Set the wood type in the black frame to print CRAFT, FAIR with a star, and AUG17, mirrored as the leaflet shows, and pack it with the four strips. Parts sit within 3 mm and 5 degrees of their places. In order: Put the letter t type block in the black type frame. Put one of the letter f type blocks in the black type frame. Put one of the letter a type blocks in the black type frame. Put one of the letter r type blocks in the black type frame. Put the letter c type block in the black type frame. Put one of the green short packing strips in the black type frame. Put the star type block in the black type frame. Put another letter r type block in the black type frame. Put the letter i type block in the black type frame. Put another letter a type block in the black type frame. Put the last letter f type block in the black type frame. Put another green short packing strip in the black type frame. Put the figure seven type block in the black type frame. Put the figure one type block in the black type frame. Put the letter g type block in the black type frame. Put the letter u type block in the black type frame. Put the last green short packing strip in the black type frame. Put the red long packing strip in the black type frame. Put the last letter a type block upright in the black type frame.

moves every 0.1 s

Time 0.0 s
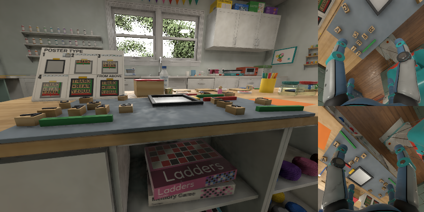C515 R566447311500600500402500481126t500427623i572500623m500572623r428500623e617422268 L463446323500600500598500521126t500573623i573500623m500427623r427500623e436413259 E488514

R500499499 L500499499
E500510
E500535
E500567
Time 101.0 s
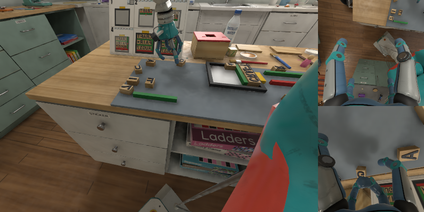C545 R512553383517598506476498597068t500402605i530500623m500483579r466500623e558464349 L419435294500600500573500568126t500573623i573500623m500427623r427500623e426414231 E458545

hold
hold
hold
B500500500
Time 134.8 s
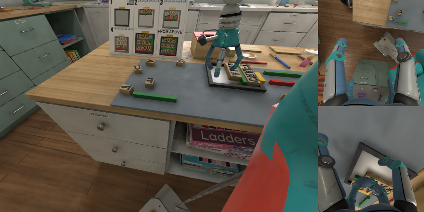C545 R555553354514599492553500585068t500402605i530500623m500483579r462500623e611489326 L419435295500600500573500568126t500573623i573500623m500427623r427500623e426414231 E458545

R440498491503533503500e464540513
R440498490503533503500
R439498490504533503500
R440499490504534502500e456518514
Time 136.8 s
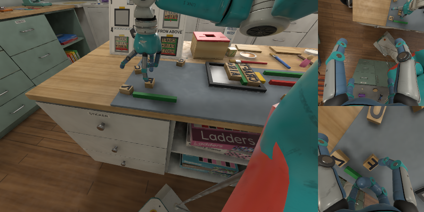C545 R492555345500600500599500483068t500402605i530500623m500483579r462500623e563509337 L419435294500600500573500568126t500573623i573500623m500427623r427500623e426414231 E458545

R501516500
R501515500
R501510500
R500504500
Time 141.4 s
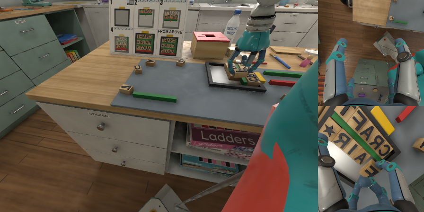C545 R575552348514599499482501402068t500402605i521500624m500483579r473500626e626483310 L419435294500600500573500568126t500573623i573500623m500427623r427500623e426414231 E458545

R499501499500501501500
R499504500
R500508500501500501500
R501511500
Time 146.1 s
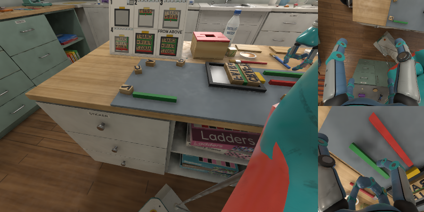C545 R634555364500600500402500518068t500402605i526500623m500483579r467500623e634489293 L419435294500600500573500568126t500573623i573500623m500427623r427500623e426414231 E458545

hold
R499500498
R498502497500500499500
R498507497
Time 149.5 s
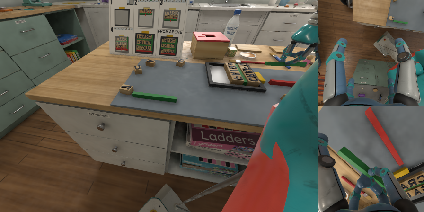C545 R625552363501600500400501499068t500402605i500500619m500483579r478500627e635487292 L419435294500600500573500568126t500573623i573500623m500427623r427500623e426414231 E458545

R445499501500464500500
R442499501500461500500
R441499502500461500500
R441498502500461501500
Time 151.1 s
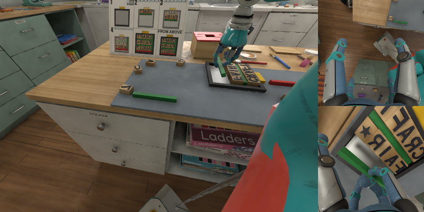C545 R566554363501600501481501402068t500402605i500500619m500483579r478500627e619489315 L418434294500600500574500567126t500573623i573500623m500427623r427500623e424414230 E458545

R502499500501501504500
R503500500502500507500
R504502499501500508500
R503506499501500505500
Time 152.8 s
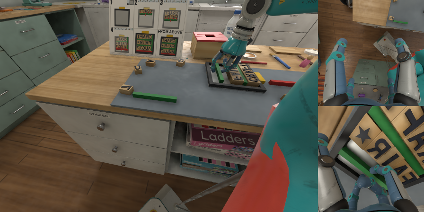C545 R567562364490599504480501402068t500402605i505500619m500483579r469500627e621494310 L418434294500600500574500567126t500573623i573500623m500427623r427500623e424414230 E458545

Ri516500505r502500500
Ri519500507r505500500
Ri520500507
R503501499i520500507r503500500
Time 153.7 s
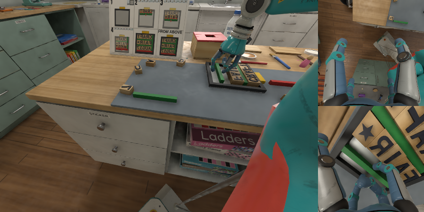C545 R566561364490599504480502402068t500402605i515500624m500483579r473500627e621494311 L418435294500600500574500567126t500573623i573500623m500427623r427500623e425414230 E458545

R506497498i519500504
R506491498499501499500i518500503
R503485498499504500500i515500502
R501481499500509500500i508500500
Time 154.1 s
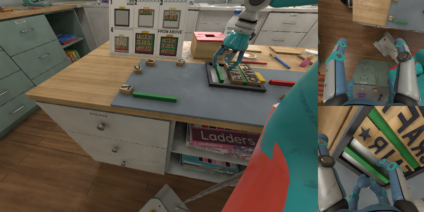C545 R567556364491599504476501403068t500402605i528500626m500483579r473500627e622491311 L418434294500600500574500567126t500573623i573500623m500427623r427500623e424414230 E458545

R498485500501522498500i500500499
R495492500502535496500r499500499
R492497500502544495500r498500498
R491499501501550495500r498500497e486518509
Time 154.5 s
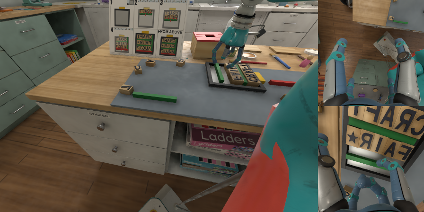C545 R565553364500600509428507431068t500402605i526500625m500483579r472500625e620491312 L418434294500600500574500567126t500573623i573500623m500427623r427500623e424414230 E458545

R491500502500552495500e482522511
R492500502499552495500e479521512
R493503502498548495500
R493506501497542496500
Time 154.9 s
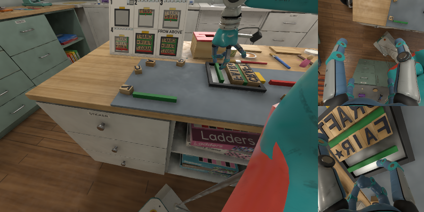C545 R561555365513599503401513498068t500402605i526500625m500483579r471500624e612501317 L418434294500600500574500567126t500573623i573500623m500427623r427500623e425414230 E458545

R496505500498529497500
R498503500499516498500
hold
R500500499500502500500
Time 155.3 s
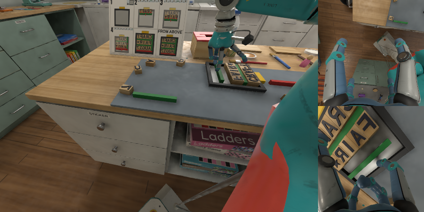C545 R560557367515599498403515519068t500402605i526500625m500483579r471500624e607505321 L419435294500600500573500568126t500573623i573500623m500427623r427500623e426414231 E458545

hold
hold
hold
R501499500
R502500500
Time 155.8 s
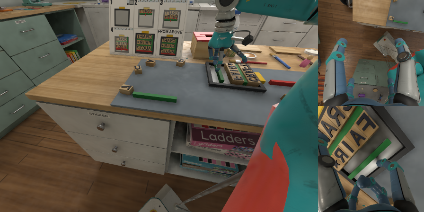C545 R560557367515599498403515519068t500402605i526500625m500483579r471500624e607505321 L419435294500600500573500568126t500573623i573500623m500427623r427500623e426414231 E458545

R502505500
R502509500
R501511500
R500510500499500501500
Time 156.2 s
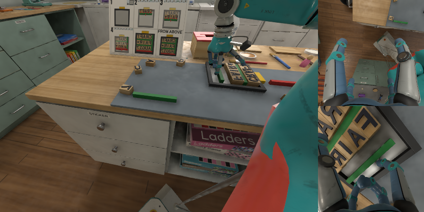C545 R561562367515599498403515519068t500402605i526500625m500483579r471500624e607506320 L419435294500600500573500568126t500573623i573500623m500427623r427500623e426414231 E458545

R501506499
R503502499
R506499498
R509498498
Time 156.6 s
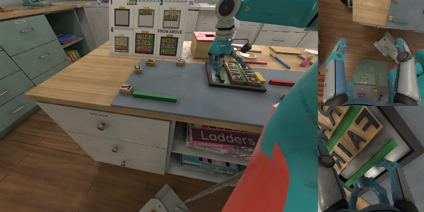C545 R563563367514599497403515519068t500402605i526500625m500483579r471500624e608507319 L419435294500600500573500568126t500573623i573500623m500427623r427500623e426414231 E458545

R511499498
R512499497
R511498497
R509499498i501500500
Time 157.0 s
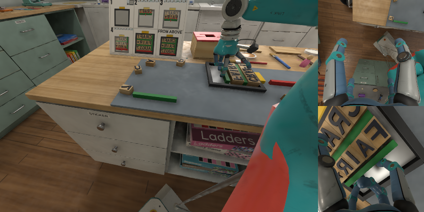C545 R567563366514599497403515519068t500402605i526500625m500483579r471500624e611505317 L419435294500600500573500568126t500573623i573500623m500427623r427500623e426414231 E458545

R506499499
R504499499
R500499500
R497499500
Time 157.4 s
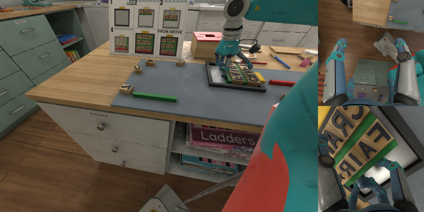C545 R568563366514599497403515519068t500402605i526500625m500483579r471500624e612505317 L419435294500600500573500568126t500573623i573500623m500427623r427500623e426414231 E458545

R497499500
hold
Ri501500500
hold
R500498499
R500493499
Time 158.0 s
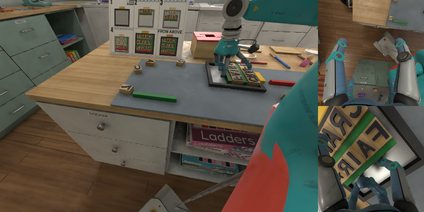C545 R567563366514599497403515519068t500402605i527500625m500483579r471500624e612505317 L419435294500600500573500568126t500573623i573500623m500427623r427500623e426414231 E458545

R500488499
R499481499501498500500
R496476498500493500500
R487481495500481500500
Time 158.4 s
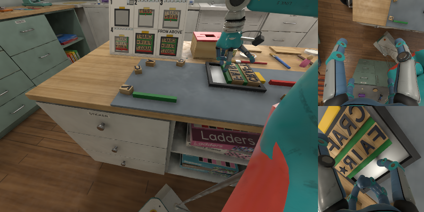C545 R566555365514599498402515515068t500402605i527500625m500483579r471500624e613502318 L419435294500600500573500568126t500573623i573500623m500427623r427500623e426414231 E458545

R478489493500469501500
R470495490500459502500
R466498489500452502500
R464499488499450502500
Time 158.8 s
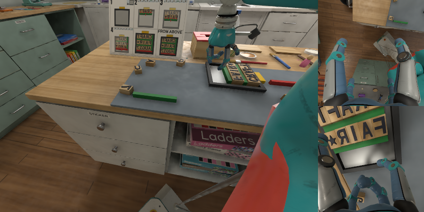C545 R554553362512599506411513457068t500402605i527500625m500483579r471500624e610499322 L419435294500600500573500568126t500573623i573500623m500427623r427500623e426414231 E458545

R464498488499450502500
R464498488499450501500
R465499488499450501500e484504511
R464499488499449501500
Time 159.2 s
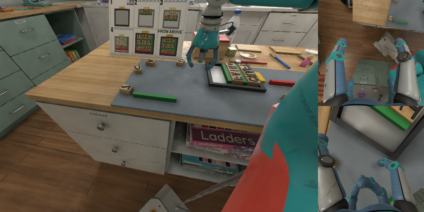C545 R538553357504599510466511407068t500402605i527500625m500483579r471500624e604499327 L419435294500600500573500568126t500573623i573500623m500427623r427500623e426414231 E458545

R464499489498449501500
R464498489498449501500
R465498488499450500500
R465499488499450500500
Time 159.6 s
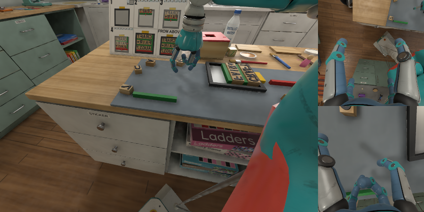C545 R521553351497600507542508409068t500402605i527500625m500483579r471500624e594500333 L419435294500600500573500568126t500573623i573500623m500427623r427500623e426414231 E458545

R464499489499449499500
R464498489499449499500
R464498489499450499500
R464499488499449499500
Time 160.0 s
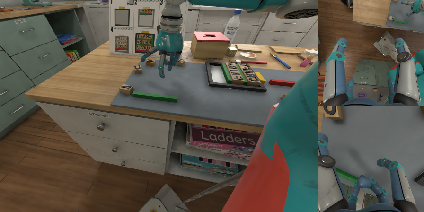C545 R505553346496600502593505464068t500402605i527500625m500483579r471500624e579500339 L419435294500600500573500568126t500573623i573500623m500427623r427500623e426414231 E458545

R464498488500449499500
R464498488500450499500
R464498488500450499500
R464498489501449499500
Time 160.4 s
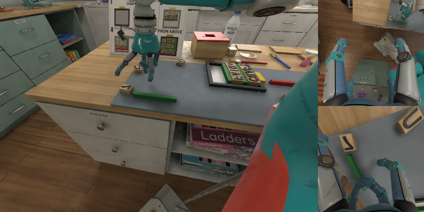C545 R489553341498600499592502540068t500402605i527500625m500483579r471500624e562500342 L419435294500600500573500568126t500573623i573500623m500427623r427500623e426414231 E458545

R465499489501450500500e462498500
R467499489501454500500e465498498
R471498490501459500500e469496498
R481498493501472500500
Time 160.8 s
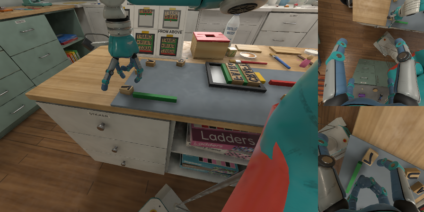C545 R474553336500600499544500590068t500402605i527500625m500483579r471500624e546498340 L418435294500600500574500567126t500573623i573500623m500427623r427500623e425414230 E458545

R491499496501485500500
hold
R500498499
hold
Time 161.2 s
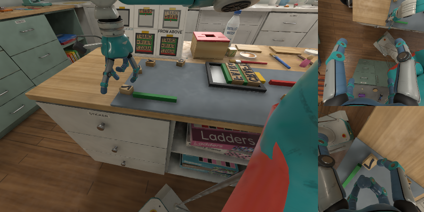C545 R471553336500600500531500595068t500402605i527500625m500483579r471500624e543497341 L419435294500600500573500568126t500573623i573500623m500427623r427500623e426414231 E458545

hold
hold
R500500500
R500503501
R501508501
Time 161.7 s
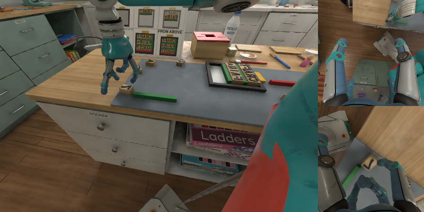C545 R471554336500600500531500595068t500402605i527500625m500483579r471500624e543498341 L419435294500600500573500568126t500573623i573500623m500427623r427500623e426414231 E458545

R501513501
R501515501
R501514500
R500509499500500501500
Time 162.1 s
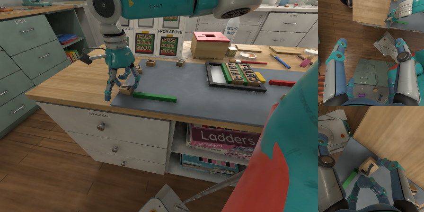C545 R471561337500600500531500595068t500402605i527500625m500483579r471500624e543500340 L419435294500600500573500568126t500573623i573500623m500427623r427500623e426414231 E458545

R500504499
R501501499
hold
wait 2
Ri494500499r508500500
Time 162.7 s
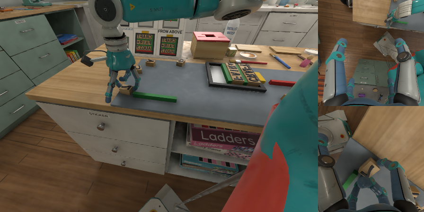C545 R471562337500600500531500595068t500402605i527500625m500483579r471500624e543501340 L419435294500600500573500568126t500573623i573500623m500427623r427500623e426414231 E458545

Ri492500499
hold
Ri489500497r508500498
Ri487500496r512500496
Rr515500495
Rr519500493
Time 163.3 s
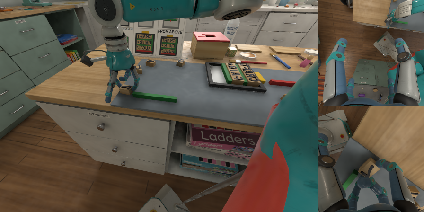C545 R471562337500600500531500595068t500402605i524500625m500483579r474500624e543501340 L419435294500600500573500568126t500573623i573500623m500427623r427500623e426414231 E458545

Rr519500492
Rr519500492
R500499500
hold
